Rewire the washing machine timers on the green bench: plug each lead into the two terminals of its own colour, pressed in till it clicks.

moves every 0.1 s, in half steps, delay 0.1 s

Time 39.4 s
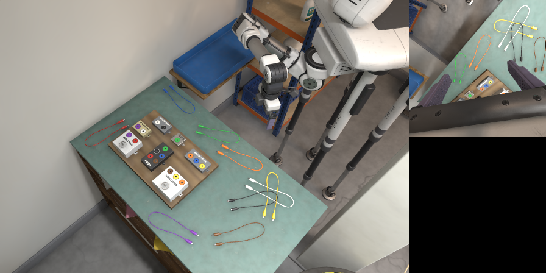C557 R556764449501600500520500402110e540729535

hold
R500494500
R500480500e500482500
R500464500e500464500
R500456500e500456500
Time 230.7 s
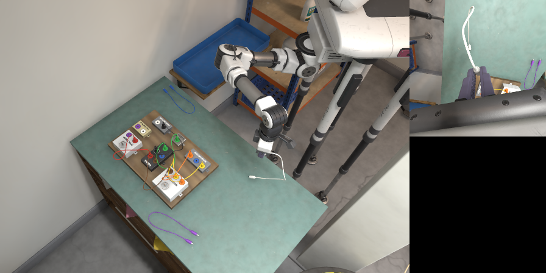C557 R553772413503600498468499405011e520734497

R505418524491506468500e500478546
R505440516493504476500
R502466508495502486500
R500486502
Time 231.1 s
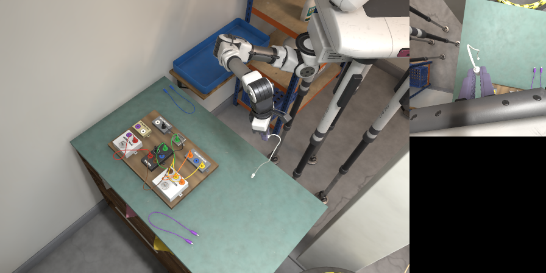C557 R554754419525596490464499407011e520731506

hold
hold
hold
hold
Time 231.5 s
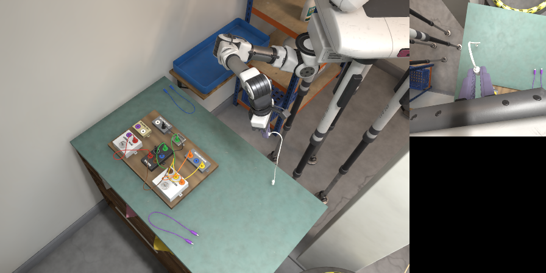C557 R554752419527596489464499407011e520731507

hold
R500502500
hold
hold
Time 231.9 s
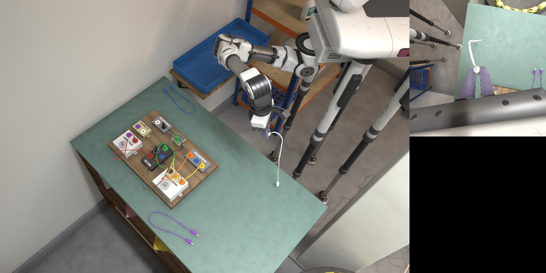C557 R554752419527596489464499407011e520731507

hold
R496500506500502498500
R491500514500504498500
R483500525498510498500
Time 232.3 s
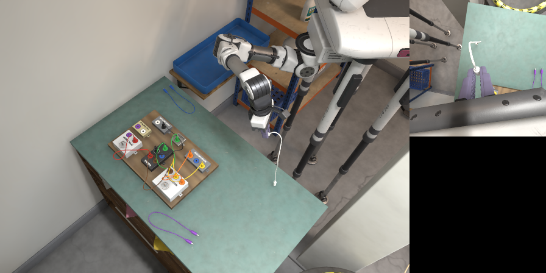C557 R554752419528595489463500407011e520732507

R477500535498514496500
R470500545500516496500
R464502552500516496500
R458502560498518496500
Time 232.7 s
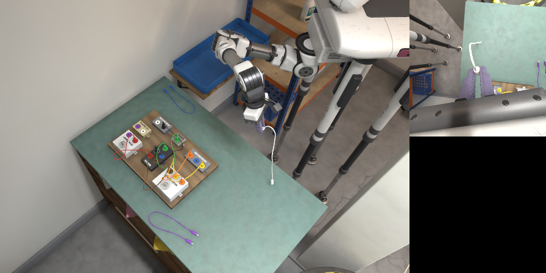C557 R550752425529595485456499410011e518734517

R453502568498520494500
R445500578498520494500
R440500587498518496500e518518599
R436502593498518496500e532498607
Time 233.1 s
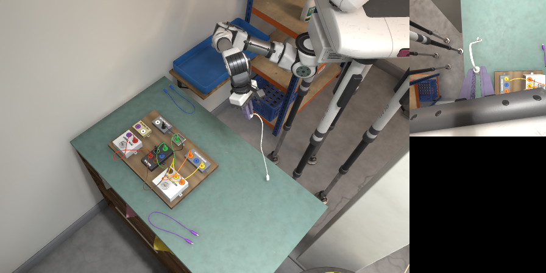C557 R540752439530593480444500417011e519738534

R438502593498520496500e536500599
R441500583498520496500e531516581
R449500572498518496500e529516565
R457502562498518496500e539494566
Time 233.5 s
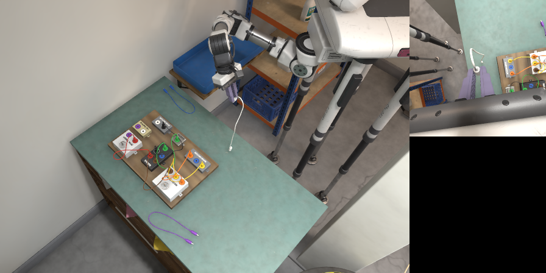C557 R525753461529592472431500428011e526740555

R462504554496520498500e541486560
R468514547496520498500
R472530539496520496500
R475556529494520494500
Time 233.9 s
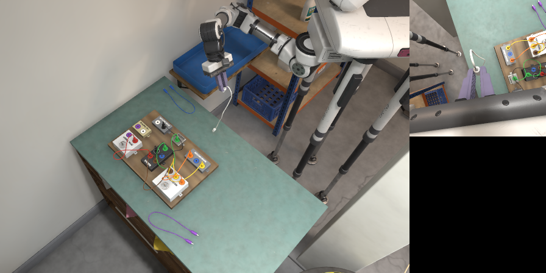C557 R517754473526590465421499439011e534741568

R477576519490522494500
R465584513490522494500
R446584510490522494500
R420572511488520495500
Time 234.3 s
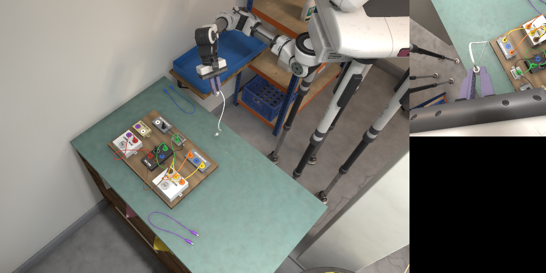C557 R512767478524587457413500450011e538753576

R401558516488520495500
R389550519490520496500
R383546517490520498500
R381544517490520498500
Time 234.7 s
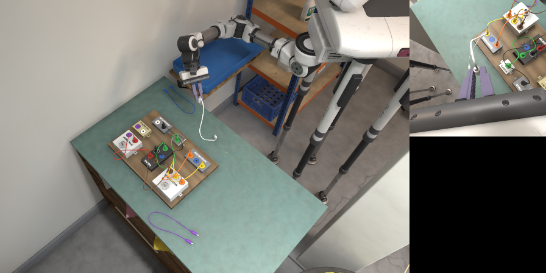C557 R490783482520581445406500466011e538764576

R379544519490520498500
R381546517488520499500
R385548515488520499500
R399556514490518498500
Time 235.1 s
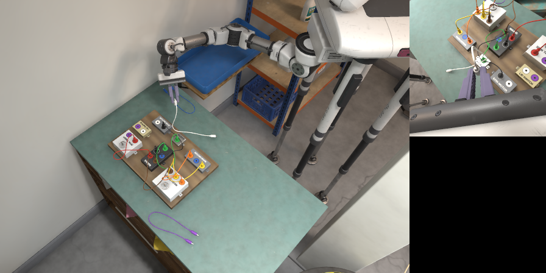C557 R465793486513576436402501480011e532770568

R416568511492514500500
R442584506494510502500
R466594503
R484590501
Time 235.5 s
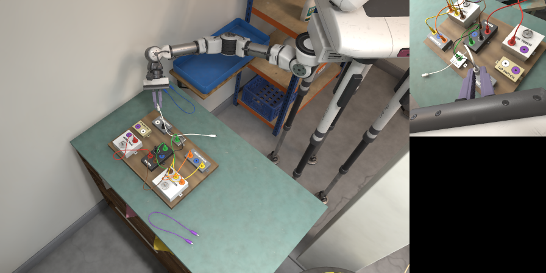C557 R447809489507571430400501490011e528776559

R494578498500502500500
R498552498
R500530500
R500512500
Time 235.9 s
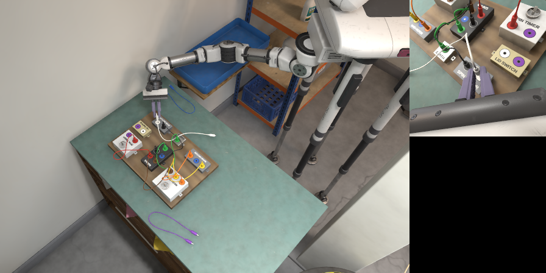C557 R445826489506571430400500491011e528783555

hold
hold
hold
hold
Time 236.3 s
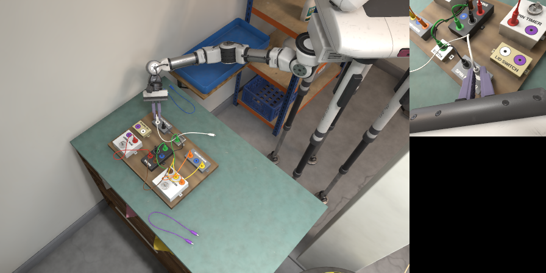C557 R445827489506571430400500492011e528784555

hold
R500498500
hold
hold
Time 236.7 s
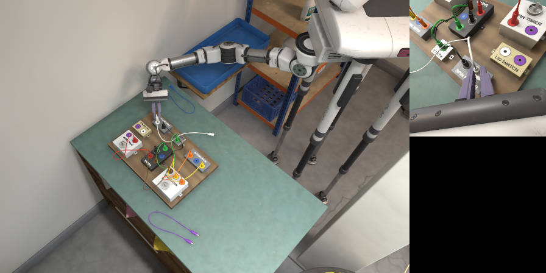C557 R445827489506571430400500491011e528784555

hold
hold
hold
R498502502
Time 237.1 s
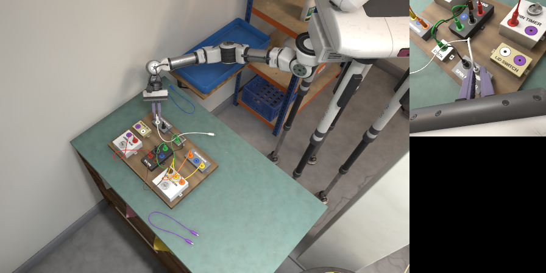C557 R445827489506571430400500491011e528784555

R498504502
R498508502
R500512500
R500512500
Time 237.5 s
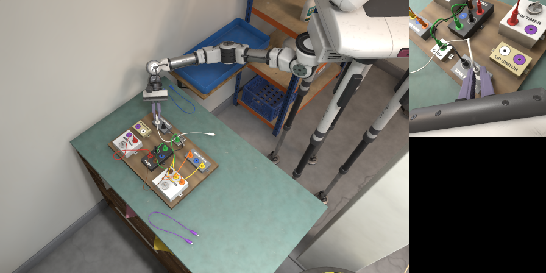C557 R445828489506571430400500491011e528784555

R500512500
R500510500
R500512500
R500516500
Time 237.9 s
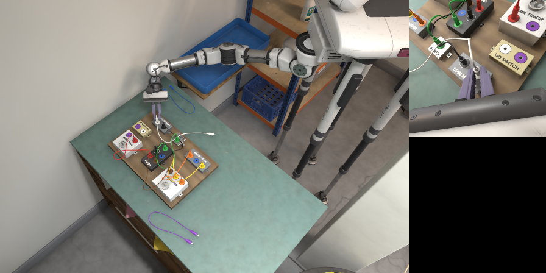C557 R445830489506571430400500491011e528785554

R500518500
R500522500
R500526500
R500528500
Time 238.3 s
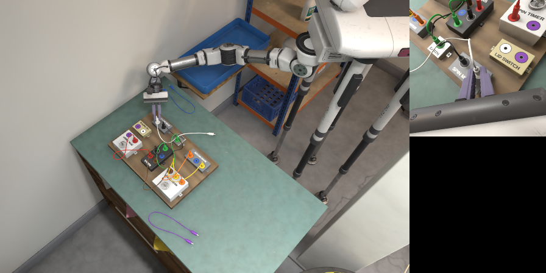C557 R445831489506570429400500491011e528786554

R500532500
R500532500
R500534500
R500538500
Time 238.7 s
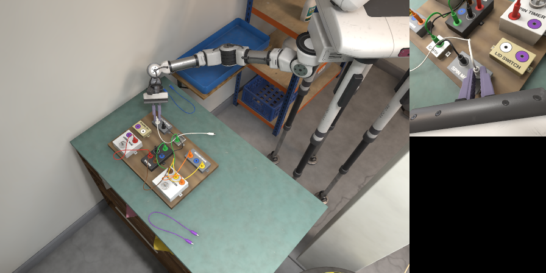C557 R445832489506570428400499491011e528786554

R500538500
R498502500504500500500
hold
hold
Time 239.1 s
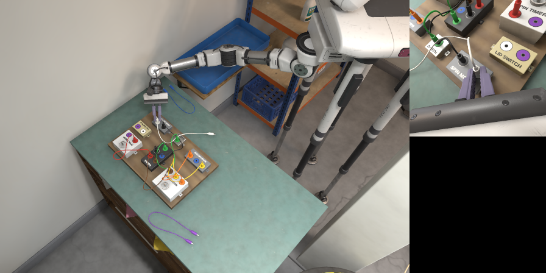C557 R445833489506570429400500491011e528787553

R498500500
hold
hold
hold
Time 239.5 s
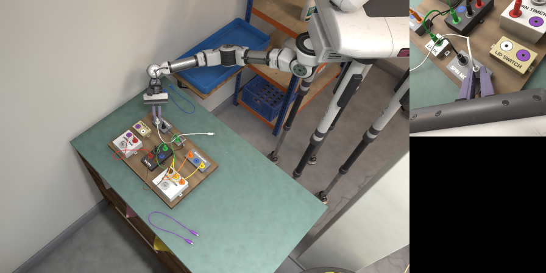C557 R445833489506570429400500491011e528786554

hold
R498500500502500500510
hold
R500502500
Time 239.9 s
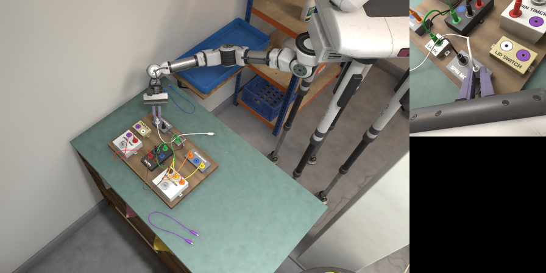C557 R445833489506571429400500491011e528786553

hold
R500498504
R498490510502500500500
R499474520504500500500
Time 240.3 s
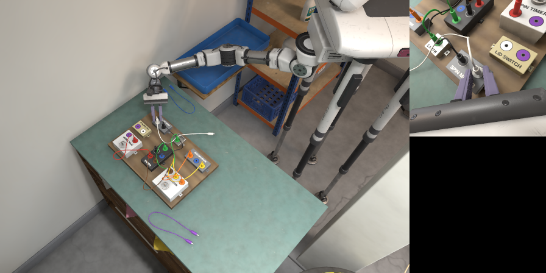C557 R445833489506571430400500491021e528786554

R499454526510500502500
R497430528518500503500
R499406524530500503500
R497396514540506502507
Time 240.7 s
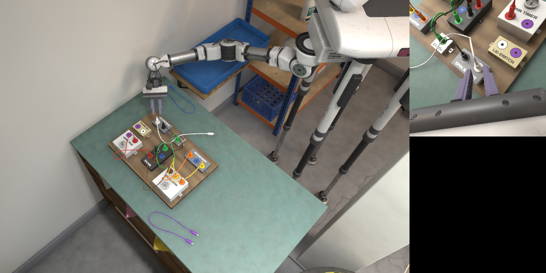C557 R444823494506576436400500491021e528779557

R494400498548514502500
R499420484548524500500
R511446472542538496500
R531472465536552495500
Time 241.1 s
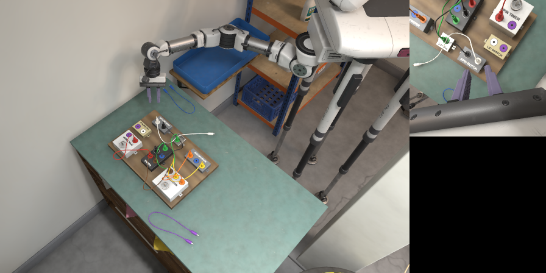C557 R443804495501592460400500499028e524758556

R555490464532560493500
R579500467528566489500
R595502474525568487500
R605500480523568483500
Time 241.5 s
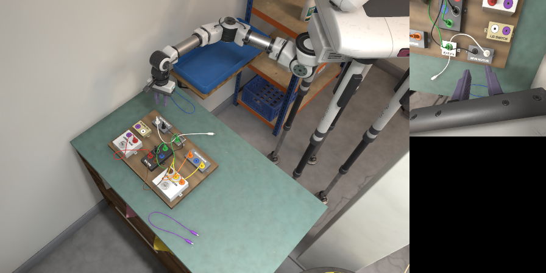C557 R455799487495599489410500543028e524747554

R611500481521568479500
R613502483519568475500
R615500483515566473500
R615504485513566471500
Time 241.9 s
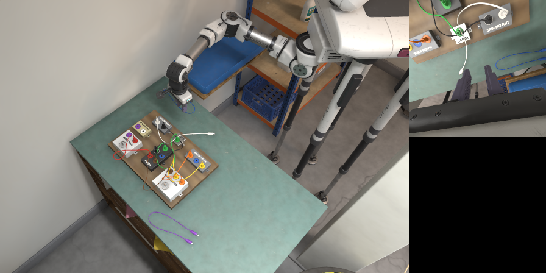C557 R478799483508599506442500582028e525740554

R612512487509566470500
R600530488505560472500
R580554491503548478500
R556578494499534482500
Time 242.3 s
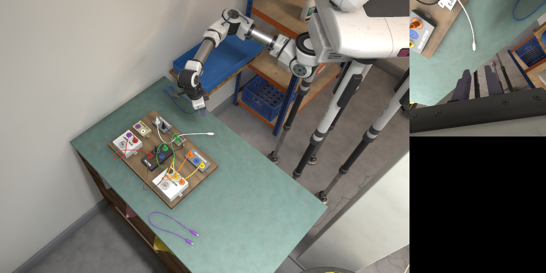C557 R502802480530595504486500599028e527741557

R530602495498522488500
R514612495500512494500
R504606498500504498500e492562496
R500588498
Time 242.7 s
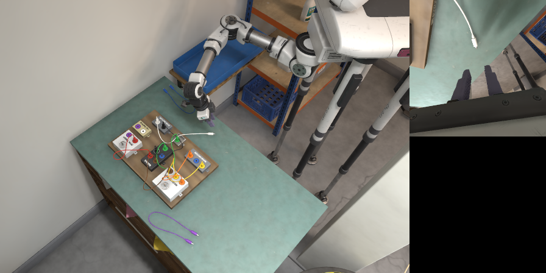C557 R510823479539592498505500600028e527752560

R500562500
R500534500
R500514500500502500500
hold
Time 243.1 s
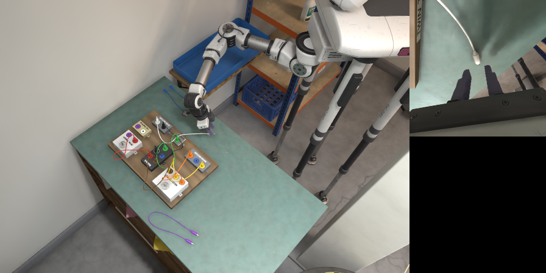C557 R510837479539592498505500600028e526760559

hold
hold
R498500500500500496500
R498502500498498490500
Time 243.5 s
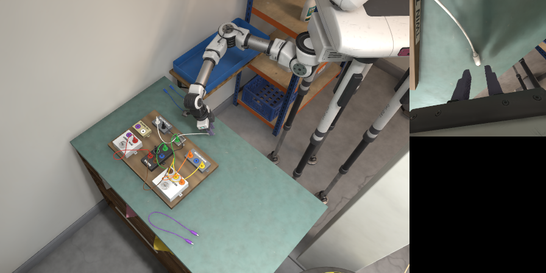C557 R510837479539592498506500600028e526761559

R498506500497498484500
R496506502499500482500
R496506502501500480500
R496506500499498482500
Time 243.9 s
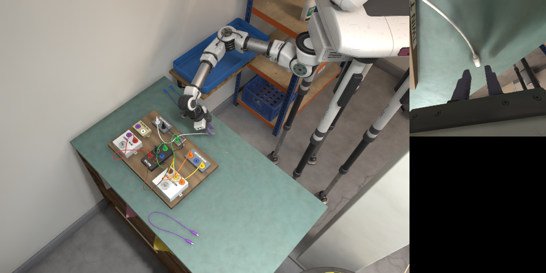C557 R510838479548587497505501600028e525764557

R498508500499498482500
R498506500499500482500
R496506502499500482500
R496506502499498482500
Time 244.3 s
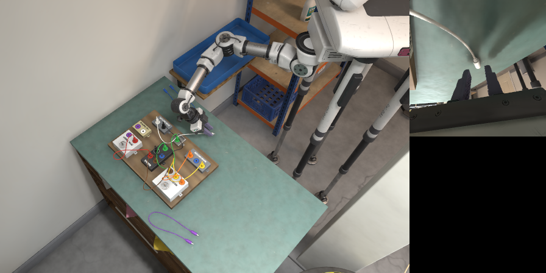C557 R509840479562579497505501600028e523768552

R498506500499498482500
R498508500499500486500
R500510500500500492500
R498510500
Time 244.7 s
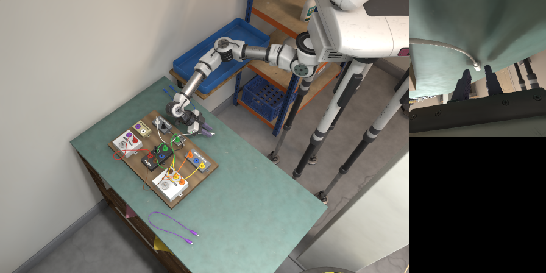C557 R508841479570571497504501600028e522772548

R498510500
R500512500
R500512500
R500512500
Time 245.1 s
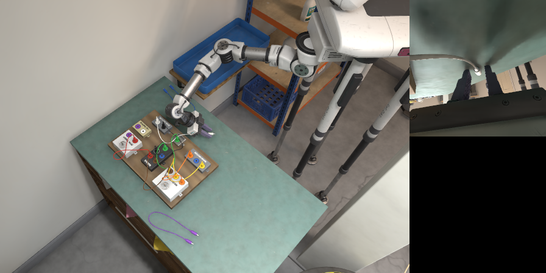C557 R508844480571570497504501600028e522774547

R500498500
hold
hold
hold
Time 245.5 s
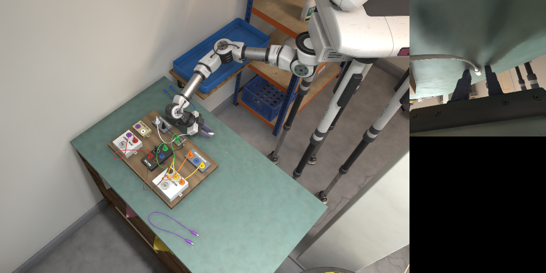C557 R508843479571571497504500600028e522774547

hold
hold
R498498502
R496498502500500500472
hold
